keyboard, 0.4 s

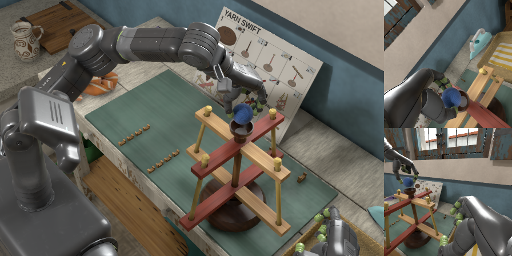R 229 795 476, -38 71 59, 59 -31 75, 33, tips 15 13 110, 15 80 110, 7 43 74, -10 40 66, -21 39 60. L 120 736 758, 0 100 0, -96 0 -29, 40, tips 15 -18 124, 24 -73 125, 6 -73 125, -10 -43 56, -22 -42 51. Base. Camera 1119, 0 72 69, 100 0 0

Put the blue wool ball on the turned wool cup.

R> s1 L> f25 s1 x15
